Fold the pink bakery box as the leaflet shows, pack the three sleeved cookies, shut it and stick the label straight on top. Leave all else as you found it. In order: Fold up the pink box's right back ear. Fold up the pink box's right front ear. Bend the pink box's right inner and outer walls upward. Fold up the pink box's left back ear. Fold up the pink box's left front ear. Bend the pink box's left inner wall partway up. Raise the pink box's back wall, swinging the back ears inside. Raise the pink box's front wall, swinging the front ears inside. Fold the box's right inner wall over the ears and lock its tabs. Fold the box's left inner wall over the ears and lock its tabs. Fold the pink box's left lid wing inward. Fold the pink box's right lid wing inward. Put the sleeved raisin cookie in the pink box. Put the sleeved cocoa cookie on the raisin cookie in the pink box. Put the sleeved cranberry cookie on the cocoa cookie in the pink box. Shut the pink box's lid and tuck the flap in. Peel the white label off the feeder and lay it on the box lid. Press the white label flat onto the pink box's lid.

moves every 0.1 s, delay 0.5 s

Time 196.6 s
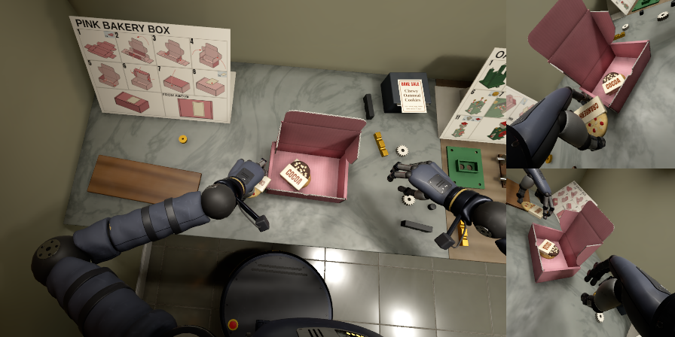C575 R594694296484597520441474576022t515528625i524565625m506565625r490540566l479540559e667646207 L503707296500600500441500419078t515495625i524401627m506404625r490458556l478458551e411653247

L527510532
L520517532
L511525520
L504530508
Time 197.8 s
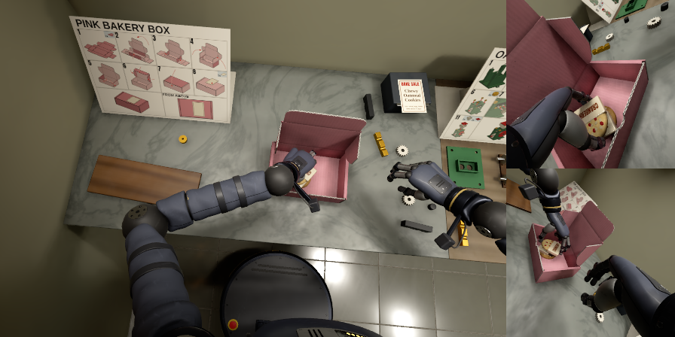C575 R594694295484597520441474576022t515528625i524565625m506565625r490540566l479540559e667646207 L535725308500600500432500427078t515496625i524402627m506404625r490458556l478458551e442671265

Lt500507500i500497499r500501504l500502504
Lt500506500i500499500r500503504l501503504
Li500501500r500501506l501501505
Li500499500
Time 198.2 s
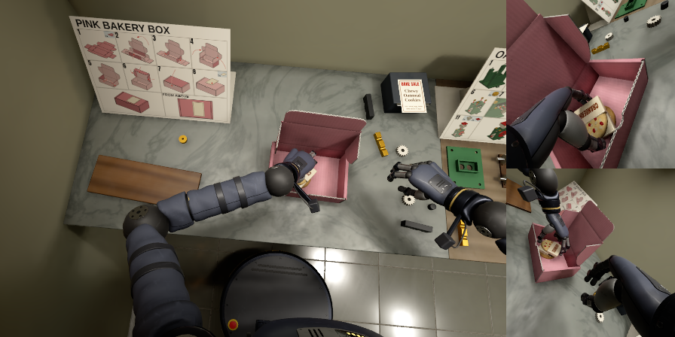C575 R594694296484597520441474576022t515528625i524565625m506565625r490540566l479540559e667646207 L535725309500600500432500427083t515499625i524400626m506401625r490458556l478458551e442671265

Lt500501500l500500503
L500496500r500500502
L500478499t500501500r500500502l500500502
L500460495t500503499i500498499m500497500e494485510
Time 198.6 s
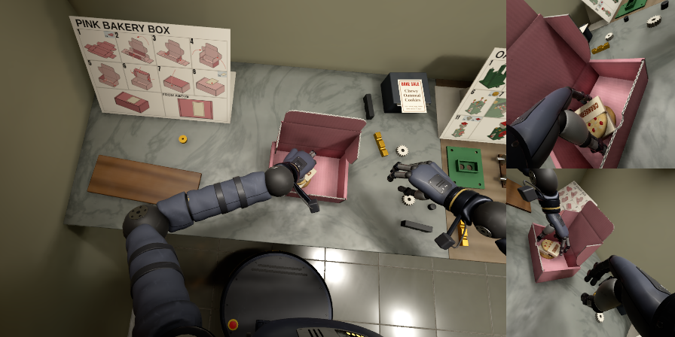C575 R594694296484597520441474576022t515528625i524565625m506565625r490540566l479540559e667646207 L535725309500600500432500426093t515506625i524399626m506398625r490460560l478461555e442671265

L493462483
L483475471r500500501
L472487467500501500500i500499500
L465493471501503499500
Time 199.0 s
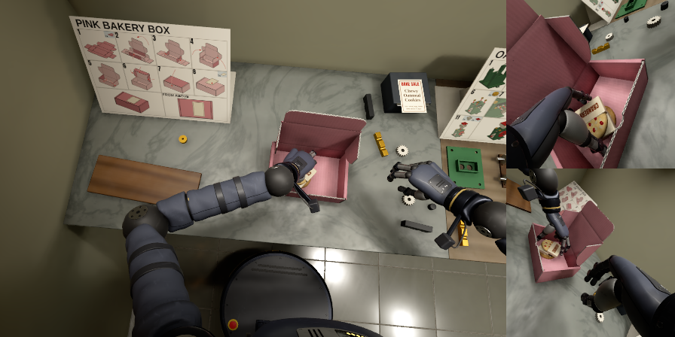C575 R594694296484597520441474576022t515528625i524565625m506565625r490540566l479540559e667646207 L535723308500600500432500426094t515507624i524398626m506398625r490460564l478461558e442671265

L457496485502506497500
L451497498502509496500
L447498505503510496500
L447498507503511496500
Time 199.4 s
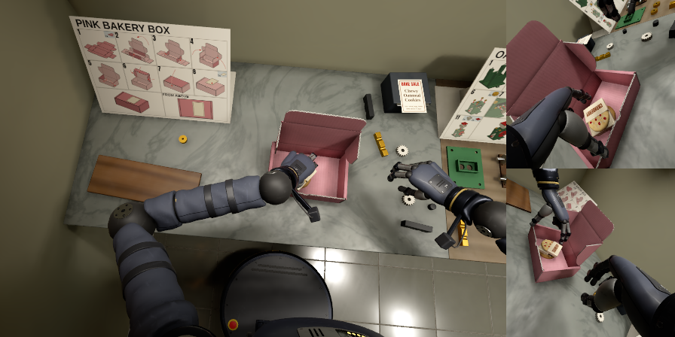C575 R594694296484597520441474576022t515528625i524565625m506565625r490540566l479540559e667646207 L532710302500600500432500426096t515510624i524396625m506396625r490460566l478461559e436666265

L451498509502512496500
L457497513501513496500
L465497519500513496500
L473497523499513497500
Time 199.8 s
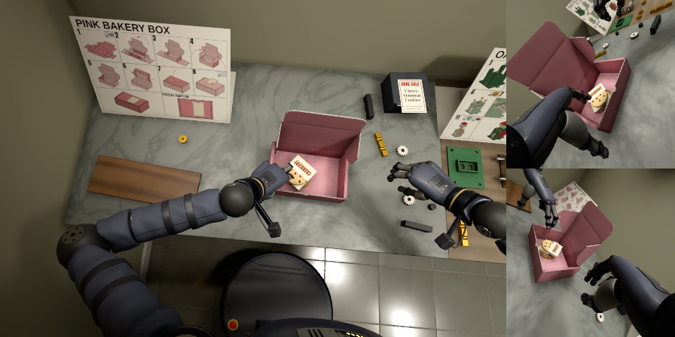C575 R594694295484597520441474576022t515528625i524565625m506565625r490540566l479540559e667646207 L515708295504600503427505432096t515510623i524396625m506396625r490460566l478461559e418658253

L479497526498515497500
L483497528497517497500
L485496530496518496500
L486496531496518496500
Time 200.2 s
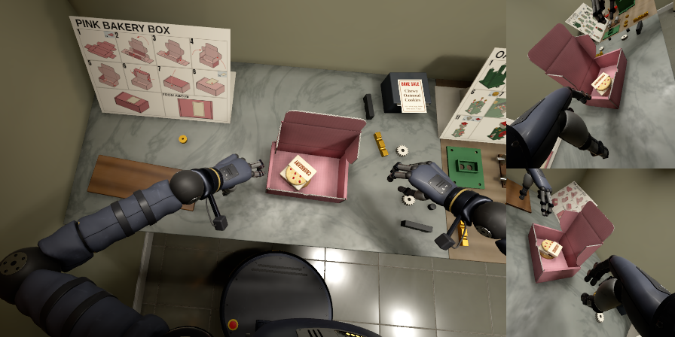C575 R594693295484597520441474576022t515528625i524565625m506565625r490540566l479540559e667646207 L492707299511599505415512448096t515510623i524396625m506396625r490460566l478461559e404642242

L491496522497513497500
L496498509499506499500
hold
hold
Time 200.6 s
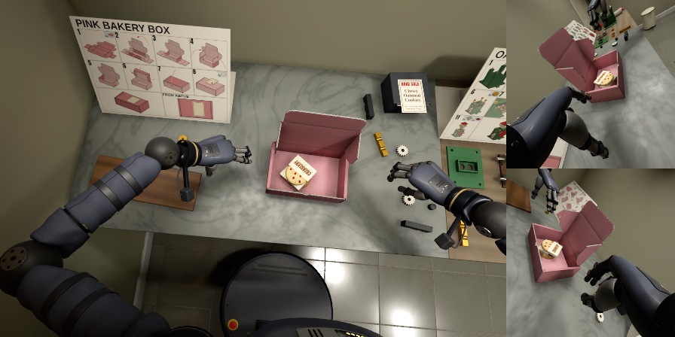C575 R594694295484597520441474576022t515528625i524565625m506565625r490540566l479540559e667646207 L483706311516599499406515468096t515510623i524396625m506396625r490460566l478461559e404641244

hold
hold
L500501501
L500501501
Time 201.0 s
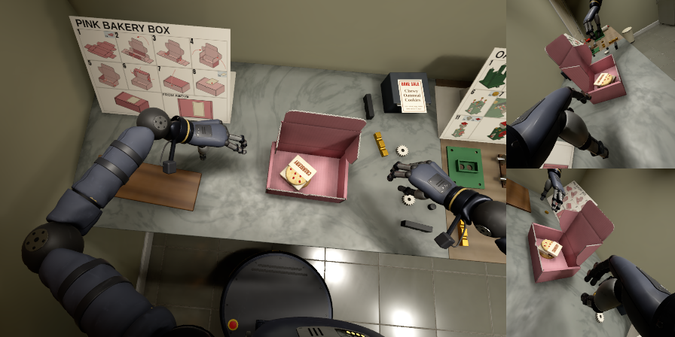C575 R594694296484597520441474576022t515528625i524565625m506565625r490540566l479540559e667646207 L479704318519598492403518482096t515510623i524396625m506396625r490460566l478461559e410645252

L500500501
hold
hold
hold
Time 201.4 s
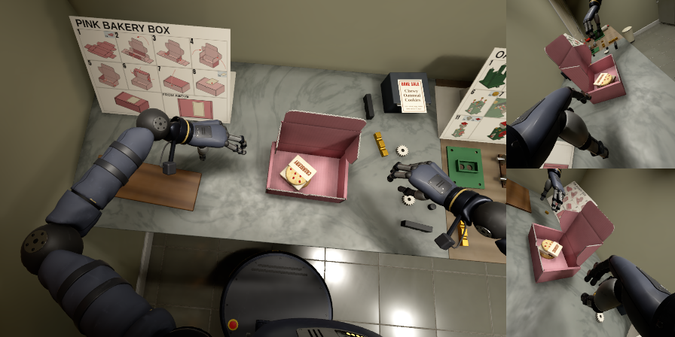C575 R594694295484597520441474576022t515528625i524565625m506565625r490540566l479540559e667646207 L479704318519598493403517482096t515510623i524396625m506396625r490460566l478461559e410645252

R488483509499505499500 L504503522499506501500t500502499i500498499m500498500
R477467518497510499500 L509506542497511502500
R475463522497511499500 L511507548496512501500
R479468520497510498500 L510507543496511501500i500497499
R479469517498510498500 L512506535497510502500
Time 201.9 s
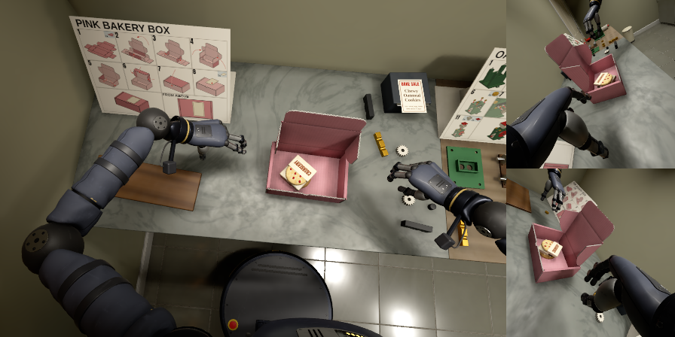C575 R594694295484597520441474576022t515528625i524565625m506565625r490540566l479540559e667646207 L479704318519598493403517482096t515510623i524396625m506396625r490460566l478461559e411645253

R474466517498511499500 L520507526499508502500
R469465520498513499500 L530510517499506501500
R465471523499514499500 L540513506
R461478525500514499500 L545516497500501501500
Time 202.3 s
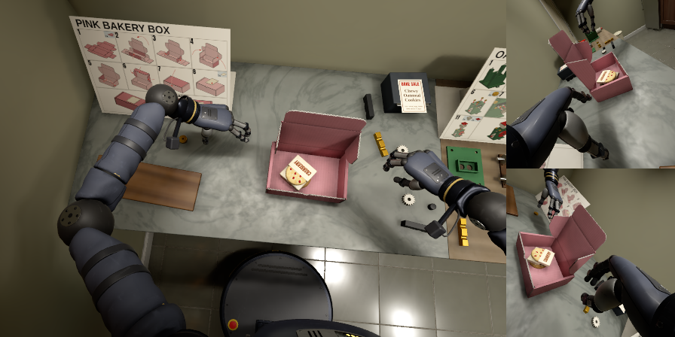C575 R586683301487597519449477583022t515528625i524565625m506565625r490540566l479540559e662654217 L482706331517598487401516493096t515512623i524398625m506394625r490460566l478461559e425649267

R456484525501515499500 L547516493
R453487524501516500500 L547515490e515508500
R453490524502516500500 L546515486
R453493524502515500500 L540514485
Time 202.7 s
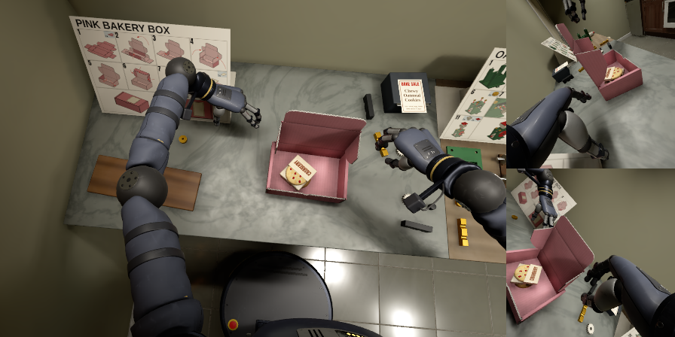C575 R576669309492598517463481591022t515528625i524565625m506565625r490540566l479540559e650660239 L490710343514597482401515505096t515512622i524395625m506394625r490460566l478461559e449649282

R451499521501515500500e449480530 L523508491
R456503516501513500500e461474524 L506502498
R475502508e480483513
R492501502
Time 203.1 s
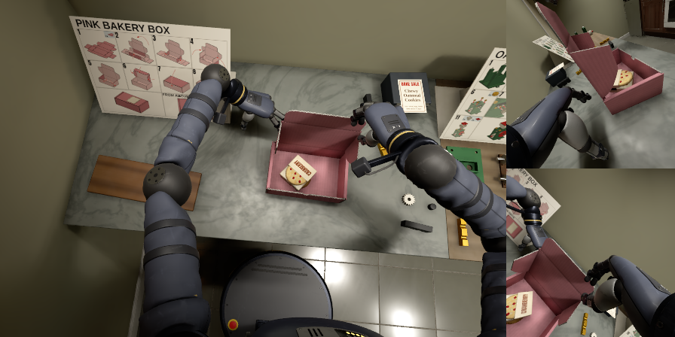C575 R558661320497598519485481597022t515528625i524565625m506565625r490540566l479540559e628660261 L510716341513597482401514506096t515512622i524395625m506394625r490460566l478461559e458653283

L501499499
hold
R501500499500500500500
hold
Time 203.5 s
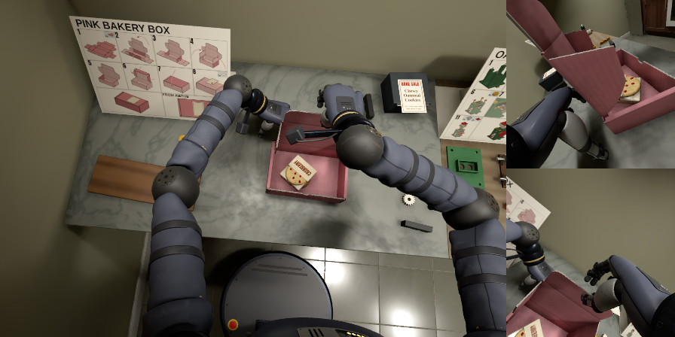C575 R538660329501598520506480598022t515528625i524565625m506565625r490540566l479540559e606652274 L521720337512598482401514506096t515512622i524395625m506394625r490460566l478461559e461656282

L498500500
hold
hold
hold
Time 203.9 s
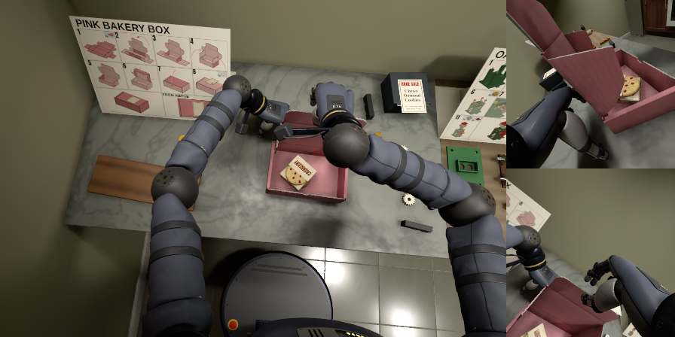C575 R536660330501598521507479598022t515528625i524565625m506565625r490540566l479540559e605651275 L521720337513598482401514506096t515512622i524395625m506394625r490460566l478461559e460656282

hold
hold
hold
hold
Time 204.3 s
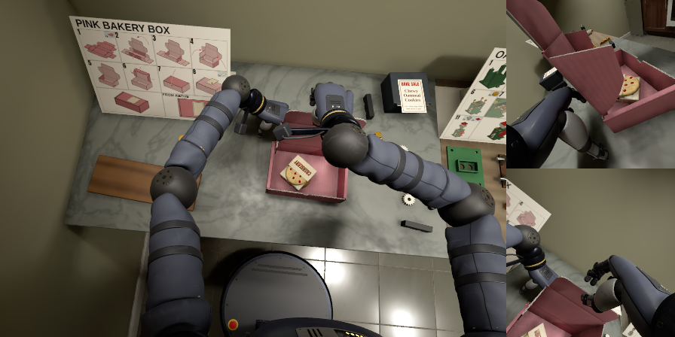C575 R536660330502598521507479598022t515528625i524565625m506565625r490540566l479540559e605651275 L521720337513598482401514506096t515512622i524395625m506394625r490460566l478461559e460656282

hold
hold
hold
hold
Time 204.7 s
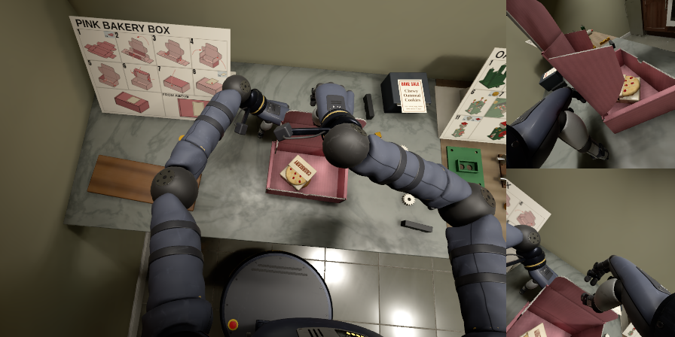C575 R536660330502598521507479598022t515528625i524565625m506565625r490540566l479540559e605651275 L521720337513598482401514506096t515512622i524395625m506394625r490460566l478461559e460656282

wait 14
R501507500 L500501496
R501514501 L500501493
R501518501 L499501492
R501516500 L499501492
R501510500
R500503500
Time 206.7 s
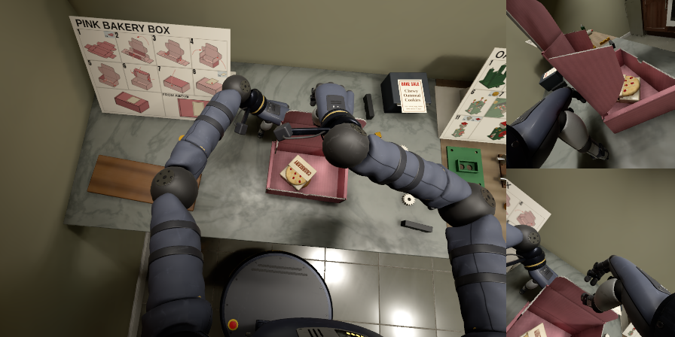C575 R536660330502598521507479598022t515528625i524565625m506565625r490540566l479540559e605651275 L521720337513598482401514506096t515512622i524395625m506394625r490460566l478461559e460656282

hold
Rt500505500i500495500m500495500
Rt500506500 Li501498499
Ri500494500m500494500
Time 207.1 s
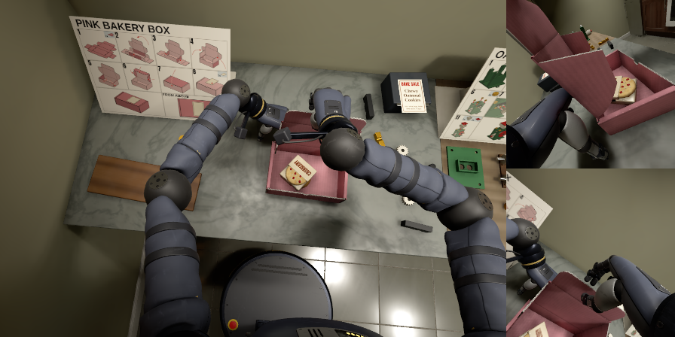C575 R536667330502598521507479598022t515528625i524565625m506565625r490540566l479540559e606655273 L521721334513598482401514506096t515512622i523395625m506394625r490460566l478461559e456658281

Rt500505500i500494500m500494500
Rt500505500i500494500m500494500 Li501497499
Rt500505500i500494500m500494500 Li501496499
Rt500505500i500494500m500494500
